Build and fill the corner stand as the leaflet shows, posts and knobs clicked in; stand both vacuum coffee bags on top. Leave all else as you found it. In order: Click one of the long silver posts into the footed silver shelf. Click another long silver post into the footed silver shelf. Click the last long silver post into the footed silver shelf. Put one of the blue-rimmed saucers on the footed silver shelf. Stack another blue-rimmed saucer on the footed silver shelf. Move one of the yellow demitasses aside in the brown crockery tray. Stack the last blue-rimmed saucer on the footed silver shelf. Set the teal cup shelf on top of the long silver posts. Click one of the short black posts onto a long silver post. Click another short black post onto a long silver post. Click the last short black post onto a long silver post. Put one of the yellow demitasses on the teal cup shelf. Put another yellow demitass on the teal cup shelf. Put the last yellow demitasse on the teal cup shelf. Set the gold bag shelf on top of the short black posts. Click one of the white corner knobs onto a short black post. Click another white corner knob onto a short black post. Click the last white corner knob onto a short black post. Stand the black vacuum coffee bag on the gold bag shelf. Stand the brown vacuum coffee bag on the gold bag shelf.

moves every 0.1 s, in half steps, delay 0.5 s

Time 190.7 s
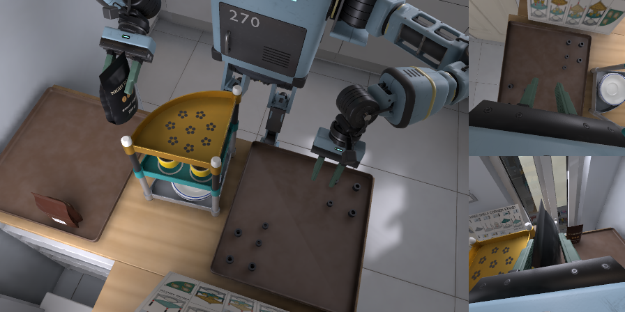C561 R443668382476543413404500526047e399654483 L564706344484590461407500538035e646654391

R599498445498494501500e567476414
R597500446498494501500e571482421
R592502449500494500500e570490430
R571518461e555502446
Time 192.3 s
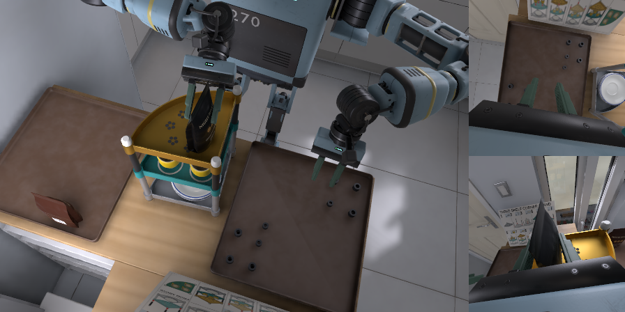C561 R490667360483541410402499518046e428644441 L564707344484590461407500538035e646654391

hold
R501498502502500499500
R502496506
R504486528
R509474554e495472515
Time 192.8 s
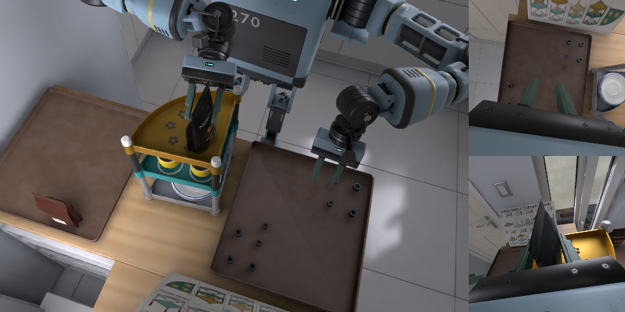C561 R490667360484541410402499518046e428644441 L564707344484591461407500538035e646654391

R511466572e494464519
R512462579500500500540e495466521
R507458583500500500540e492464526
R492462577502502499540e484468533
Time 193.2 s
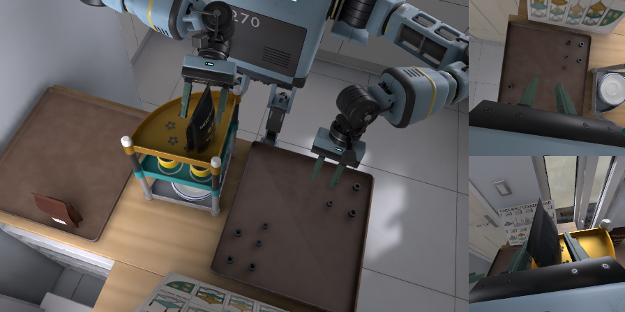C561 R490667361484542411402500518064e428644441 L564706344484590461407500538035e646654391

R449482546504504499529e458496547
R408500516506506498500e432520565
R387514499508506499500
R386516497508504499500
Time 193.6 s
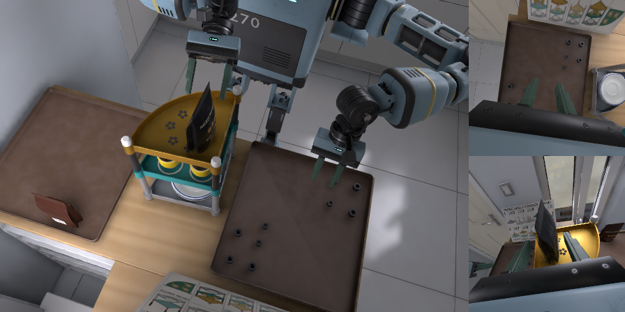C561 R492661375484542411402500517067e427637444 L564706344484590461407500538035e646654391

R390518495508504497500
R395524491506506498500e451538571
R400538483506506500500e462538560
R408552476506504500500e470542547
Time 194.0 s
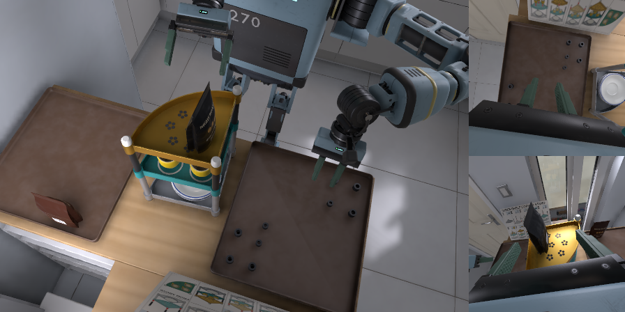C561 R483656386482544412402500520110e418636455 L564707344484590461407500538035e646654391

R416564469504504499500e479544535
R425576463504504499500
R433576461
R438584459504502499500
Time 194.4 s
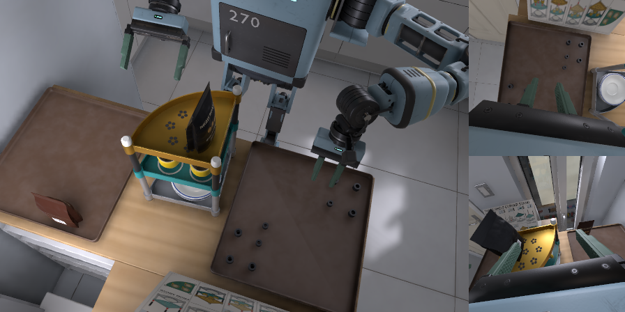C561 R459660384480549415403500523110e405645471 L564706344484590461407500538035e646654391

R438582459504502499500
R439580460502504499500e497530497
R439582460502504499500e500526494
R439584460504502499500
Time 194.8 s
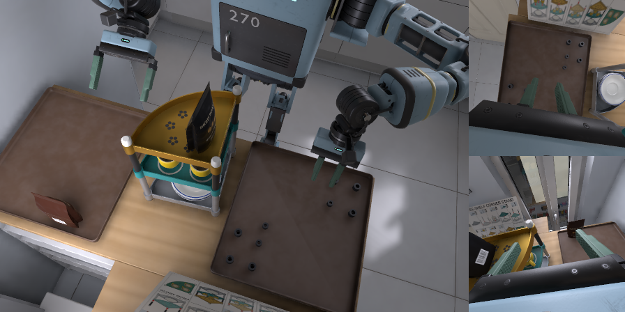C561 R441673378478552418403500526110e400654479 L564706344484590460407500538035e646654391

R439578460502502499500
R439584460502502499500
R438582459502502499500
R438580459504502499500
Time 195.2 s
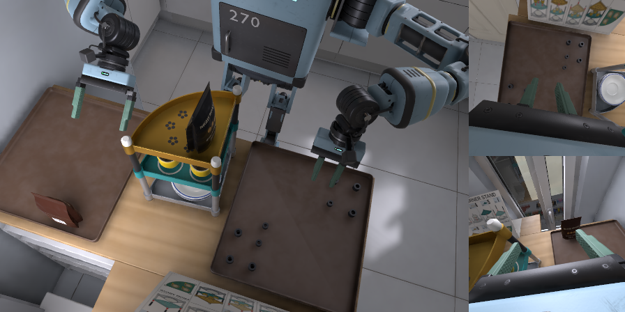C561 R427691369477554419404500528110e399662479 L564707344484590461407500538035e646654391

R440580458504502499500e516524462
R441580460502502499500e519524459
R449566465502502499500
R461550474502502499500
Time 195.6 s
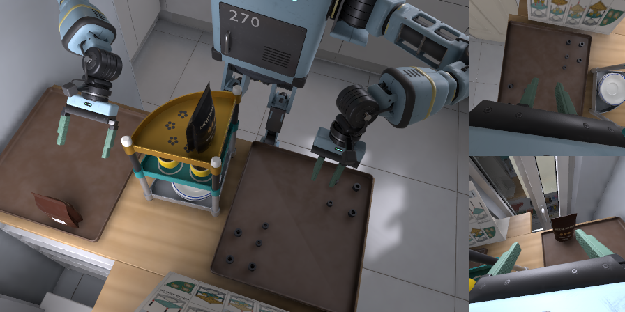C561 R414709361476556421404500529110e400669476 L564707344484590461407500538035e646654391

R478528487
hold
R500498500
hold
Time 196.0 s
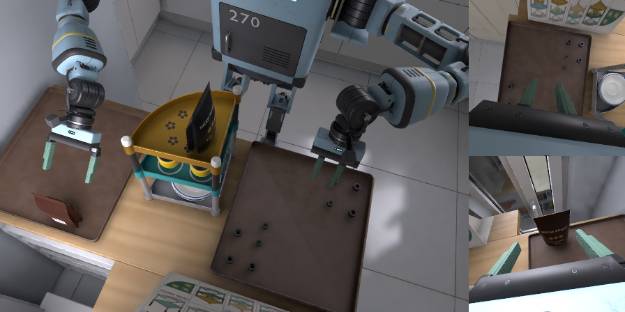C561 R400726352475558423405500530110e403675468 L564707344484590461407500538035e646654391

hold
hold
hold
R499512485
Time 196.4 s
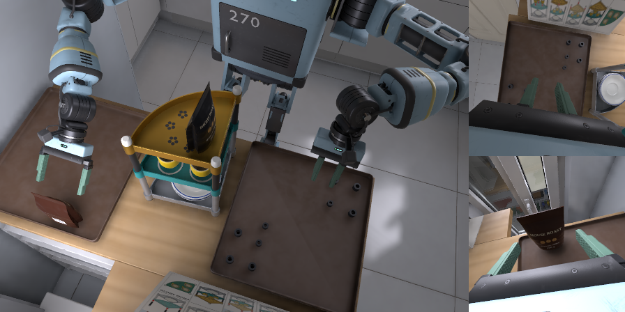C561 R395733348475559423405500531110e405678464 L564707344484590461407500538035e646654391

R495524470
R493532464
R489528464498502501500
R487528464
R487528464500500500500
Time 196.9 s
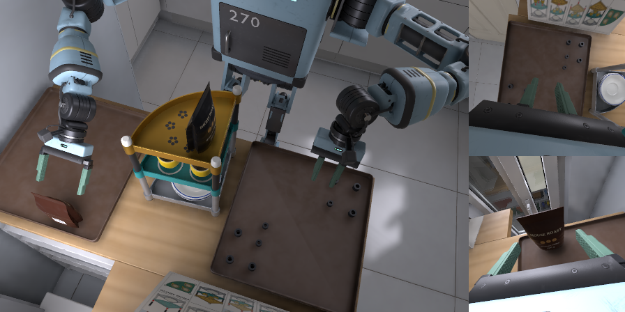C561 R395733348475559423405500531110e405678464 L564707344484590461407500538035e646654391

R490526465
R492524471
R494514483
hold
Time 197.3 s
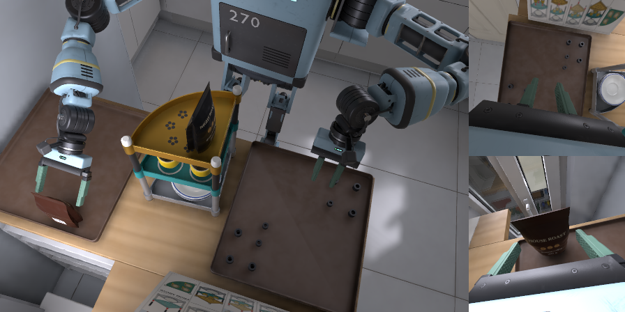C561 R394739341474559423405500532110e410682457 L564707344484590461407500538035e646654391

hold
R500500500500500500497
hold
R501500497500500500497
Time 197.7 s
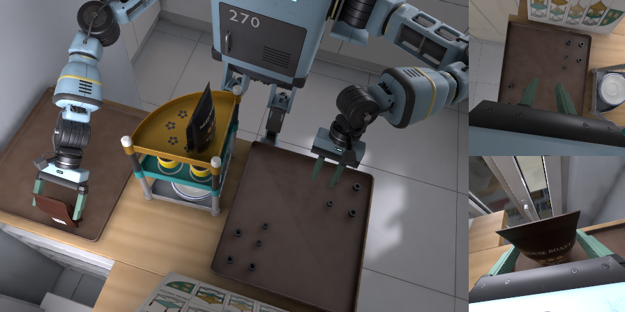C561 R391744334475559423405500531110e418685448 L564707344484590461407500538035e646654391

hold
R500498500500500500497
hold
R500500500500500500497
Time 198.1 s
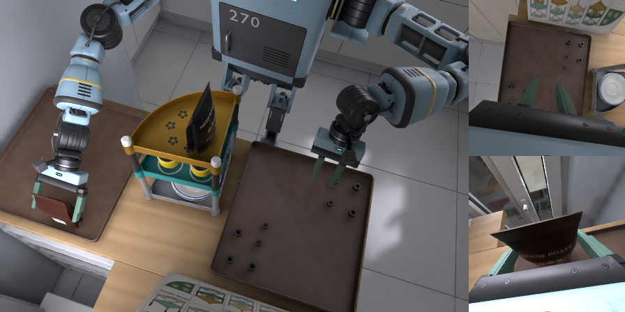C561 R391745334474559423405500532107e420686447 L564706344484590461407500538035e646654391

hold
R500500500500500500497
hold
R500500500500500500497
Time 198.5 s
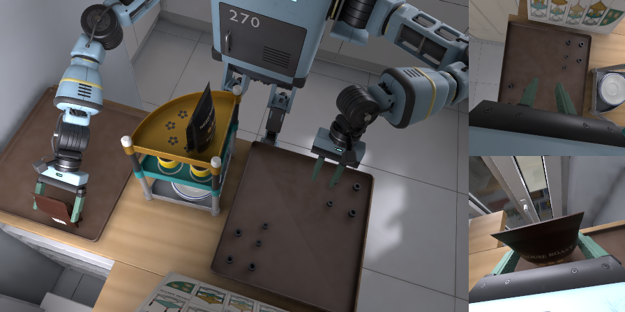C561 R391745333474559423405500532101e420686446 L564707344484590461407500538035e646654391

hold
hold
hold
R501478502
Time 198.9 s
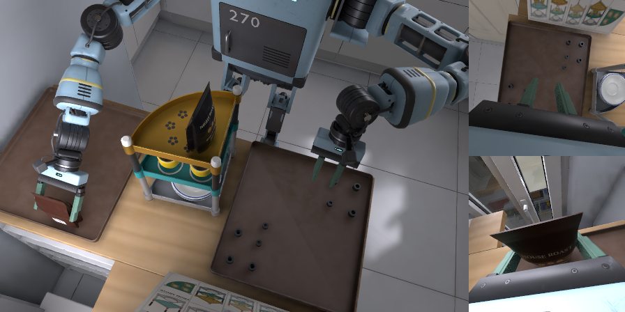C561 R391745333474559423405500532096e420685446 L564707344484590461407500538035e646654391

R503454501e481466511
R507434502499496503500
R518430502500490500500
R531416504500482500500
R543400501500476500500
R548396502500474500500
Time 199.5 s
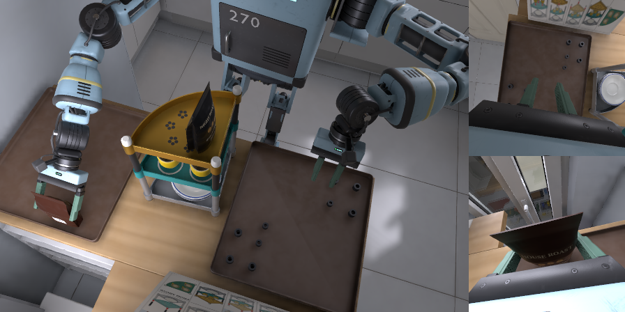C561 R391742333474559423405500532095e419685447 L564707344484591461407500538035e646654391

R550392503500472500500e484448521
R550394503500472500500e489452517
R550392503500472500500e493460511
R550394503500472500500e496468508
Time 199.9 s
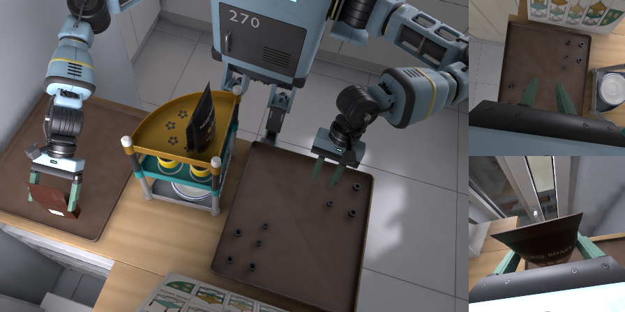C561 R396725334481558421403499523095e413675451 L564706344484590461407500538035e646654391

R548392504500472500500e501468502
R548392504500472500500e507468495
R550392503500472500500e513466489
R550392503500472500500e518466485
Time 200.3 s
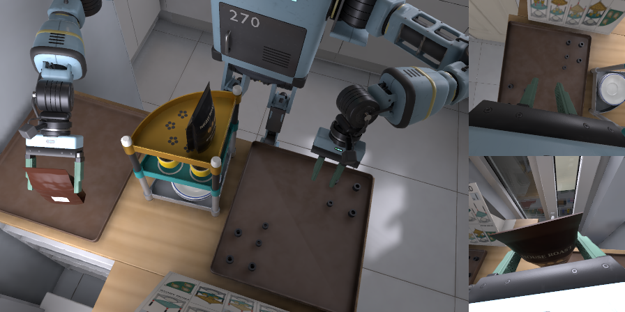C561 R406703335497559419400499503095e410664456 L564707344484590461407500538035e646654391

R549396506499472498500e521466482
R555400510497470499500e523466481
R564408517498466501500e524466483
R572434527500464500500
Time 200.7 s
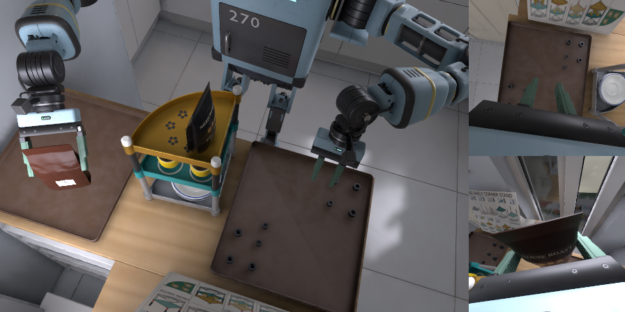C561 R417680336514559420402499482095e410657456 L564706344484590461407500538035e646654391

R576462534500462500500
R579484542500460500500
R582502549500460500500
R580514552500462500500
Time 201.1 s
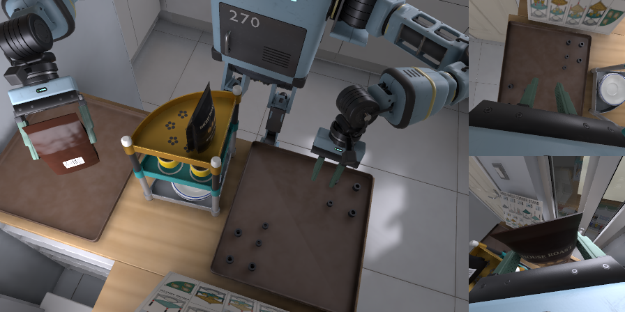C561 R428658337531558425408499461095e414650453 L564706344484590461407500538035e646654391

R579516554500460500500e490516508
R579518554500460500500e494514502
R579518554500460500500e497516499
R579518554500460500500e502516493
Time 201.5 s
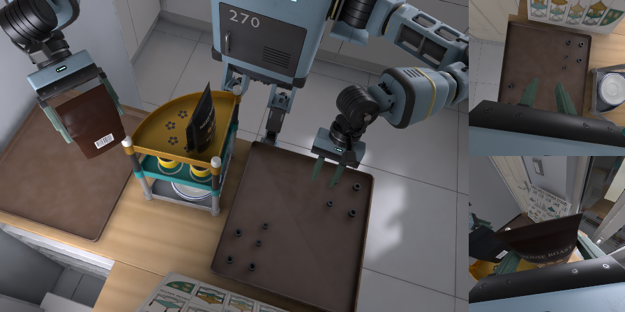C561 R445651345551559437423499436095e416647451 L564707344484590461407500538035e646654391

R573520550500462500500e505516490
R559530540500470500500
R539544526502482499500
R517548513502490499500
